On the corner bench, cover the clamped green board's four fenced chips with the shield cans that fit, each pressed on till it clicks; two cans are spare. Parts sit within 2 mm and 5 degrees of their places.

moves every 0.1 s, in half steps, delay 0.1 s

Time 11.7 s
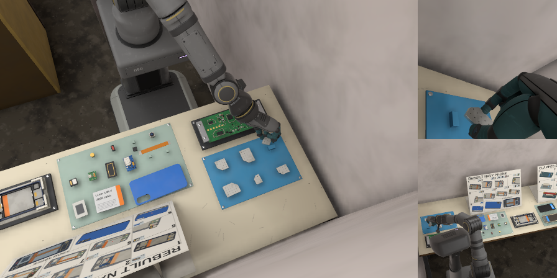C567 R552702337518596481592476468008t513525604i513555605m505537554e474612392

R470492511466418503500
R470494511463418507500
R469494509462418510500
R469494509461420512500
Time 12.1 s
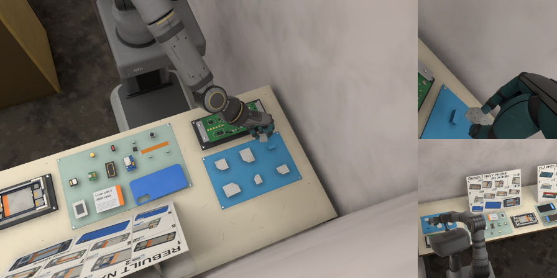C567 R548700338527592473596476512008t513525604i513555605m505537554e469613390

R466494508461420517500
R466494508462422519500
R464494509462422523500
R464494509463422525500
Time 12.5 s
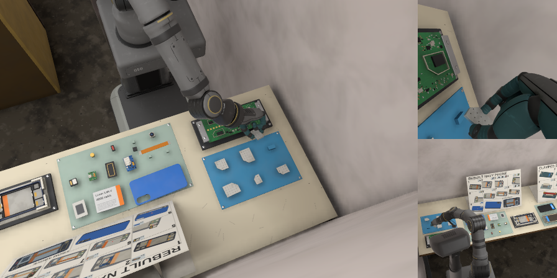C567 R544699340532588466584490554008t513525604i513555605m505537554e469613389

R462494510465422528500
R461496508467422532500
R460496509473422536500
R457498508477422540500
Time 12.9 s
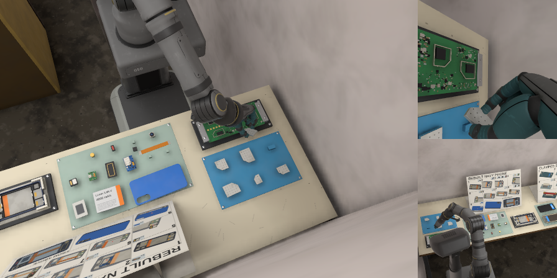C567 R538698341534587464551515585008t513525604i513555605m505537554e471613390

R457498508484424544500
R454500507492424546500
R453502508501426548500
R450508507512428552500t502507499m500501500
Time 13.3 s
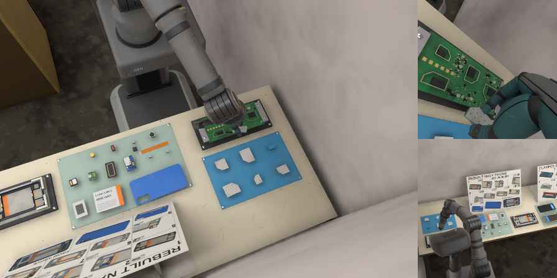C567 R532698343529591469515528595008t513525604i513555605m505537554e474615390

R446514509526434552500
R446524509535440552500
R453536508537454544500
R462544505533468535500
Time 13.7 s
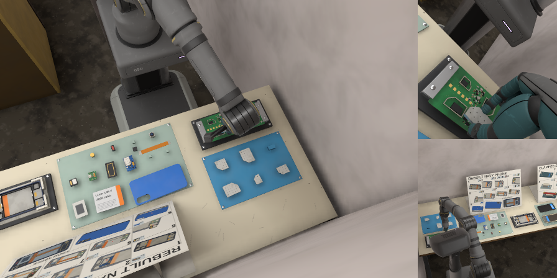C567 R523701345509599490473512595008t514525605i513555605m505537554e483626383

R477538503522482522500
hold
hold
hold
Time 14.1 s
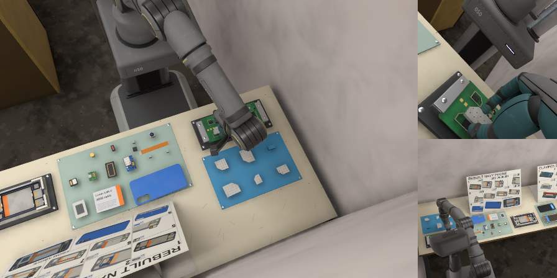C567 R520706345500600500465500594008t514525605i513555605m505537554e486633380

R498500501
Rt500508498
hold
hold
R499508498500494500500
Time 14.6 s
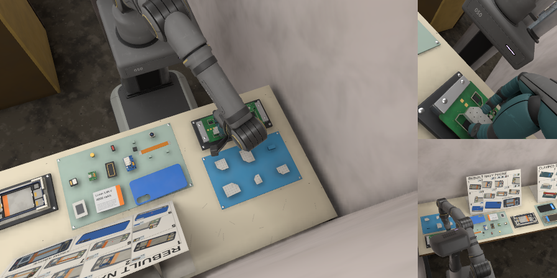C567 R519706346500600500465500594008t514525605i513555605m505537554e486633380

R499518498500490500500
R499524498500488500500
R497522499
R498516501
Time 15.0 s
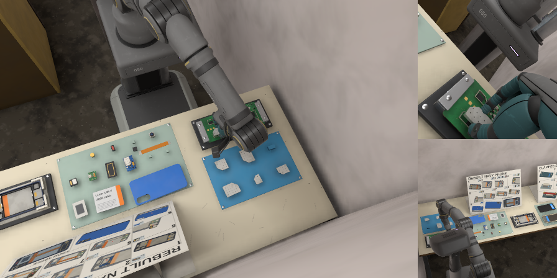C567 R519709345500600500461500592008t514525605i513555605m505537554e487635379

R498512501t499505498i500495499
Rt500502500i500498500
Rt500499500i500501500
Rt501498500
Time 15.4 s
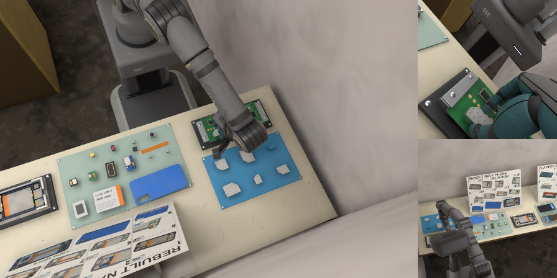C567 R519711346500600500459500591009t513525605i513556606m505537554e487636379

Rt500498500i500502500
Rt500497500i500503500
hold
Ri500503500
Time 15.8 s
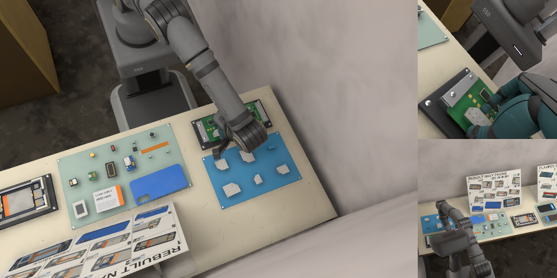C567 R519711346500600500459500591013t514522605i513557605m505538554e487636379

Ri500503500
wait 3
R497498499499506498500
R497496499500512500500t499504500i500499500m500499508
R497494499500512500500t499506500i500496500
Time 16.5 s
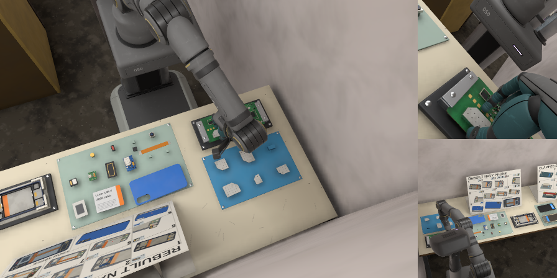C567 R519711346500600500460500592015t514521605i513560605m505537555e487636379

hold
Ri500495500
Rt500500499i500495500
Ri500495500
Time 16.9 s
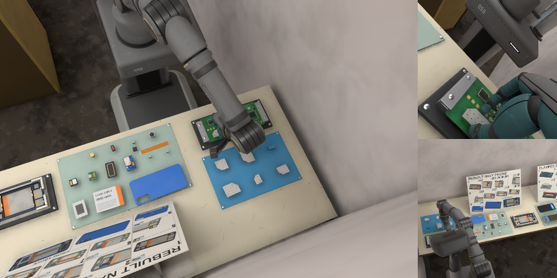C567 R519710345500600500465500593008t513526605i513556605m505536562e486635379

Rt500506498i500497499
Rt501509498i501495498m500500498
R497502499
R497508499m500500497
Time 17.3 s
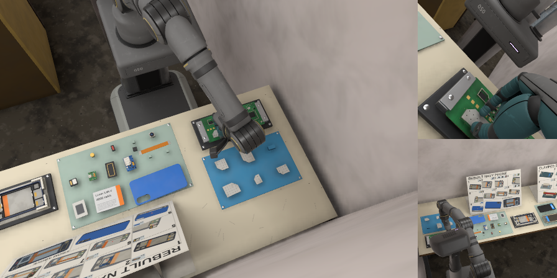C567 R519710345500600500465500594001t513530603i513551604m505537561e486635379

R497514499t500505499i500497499
R498520501t500506498i500495499m500500498
R498526501t501508498m500500498
Rt501509497i501493498m500500498
Rt501510497i501493498m500500498
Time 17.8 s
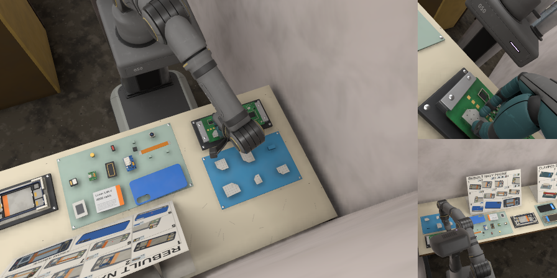C567 R519710346500600500465500594001t513530604i513551604m506537559e486635379

R497518499t501511496i501492497m500500498
R499510498t502512496i502491497m500500498
R499506498t502513495i502490496
R497500499t502514495i502489496m500501498
R497498499t502515495i502488496
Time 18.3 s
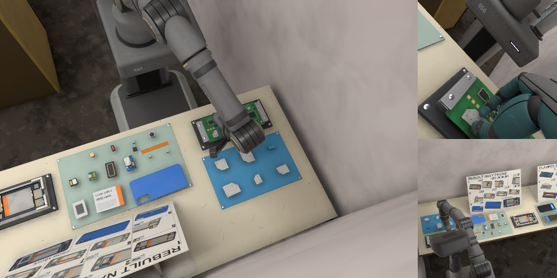C567 R519710346500600500465500594001t513530603i514551604m506537556e486635379

Rt502516494i502487495
Rt502517493i502486494m500500499
hold
Rt501516494i502487495m500500499
Rt502515494i502488495m500500499
Rt502514495i502489496
Rt502513495i502490496
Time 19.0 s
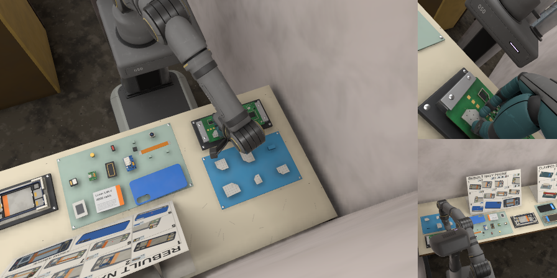C567 R519710346500600500465500594001t513530604i514550604m506538553e486635379

Rt502512496i502491497
Rt501507497i501494498m500500502
R497498499t500498500i500502501m500499506
Rt500491500i499507501m500499505
Rt500490501i499508501m500499507
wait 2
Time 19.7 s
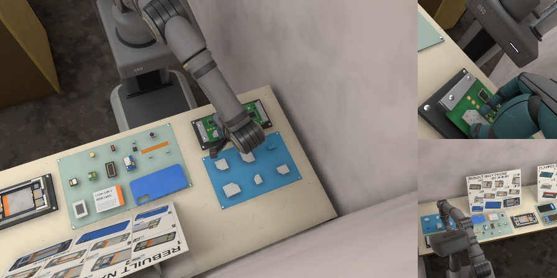C567 R519710345500600500465500594009t513524604i513555605m506536559e486635379

hold
R500496500499504498500t500498500i500502500
R503484496495514494500t500495500i500505500
R506468490488530488500e482460513
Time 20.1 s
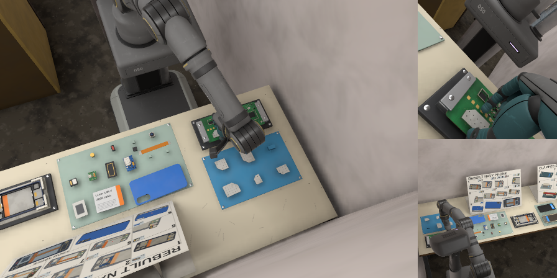C567 R519710345500600500465500594015t513520604i513559605m506536562e486635379

R512462483482548482500
R516462479479562475500
R519468475478572469500
R521474474479576466500
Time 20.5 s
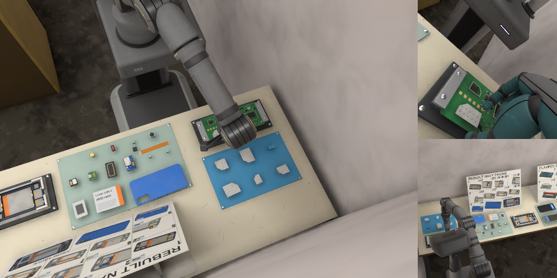C567 R521705343508599490488511599021t513516604i513563605m506536562e483629381

R521480474481578462500
R522484472485580461500
R521486470490580458500
R521488470494580456500
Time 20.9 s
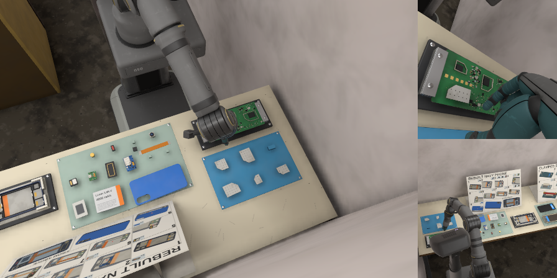C567 R525702339519595475530519594021t513516604i513563605m506536562e475620385

R523490469498578456500
R523492469503578456500
R524494468508578458500
R524496468513578458500e470492503
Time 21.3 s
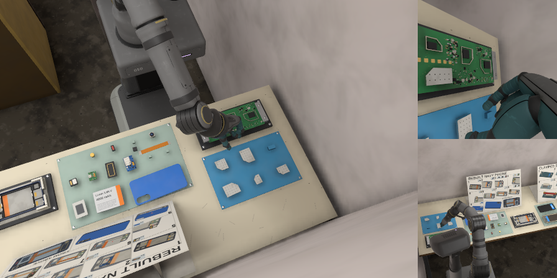C567 R529700334527589465567508573022t513516604i513563605m506536562e468615387

R525498465518578460500
R525500465522578463500
R527500464528578466500
R527500464531578469500
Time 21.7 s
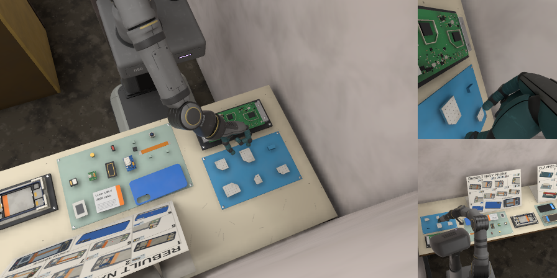C567 R534700328530587461592485536022t513516604i513563605m506536562e463614387

R528502466534578474500
R530502465536578478500
R528504466539578483500
R530504465540578487500
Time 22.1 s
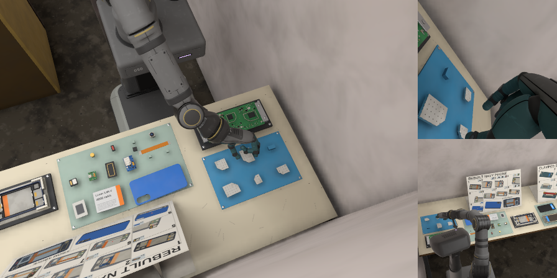C567 R537700323526590465596471499022t513516604i513563605m506536562e462615386

R530506465543578492500
R530508465543578497500
R530510465543580501500
R530512465540580505500
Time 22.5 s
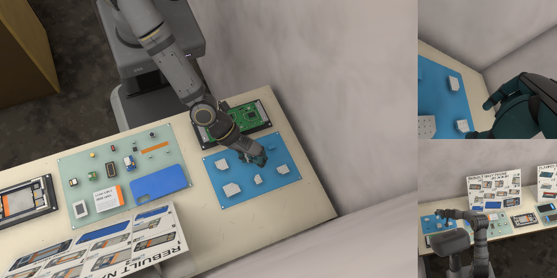C567 R541702319518595476585472455022t513516604i513563605m506536562e465617385

R529514464538580510500e568524498
R530520465537578513500e572536491
R526530467532570515500e569548486
R523536475527558514500e564552486
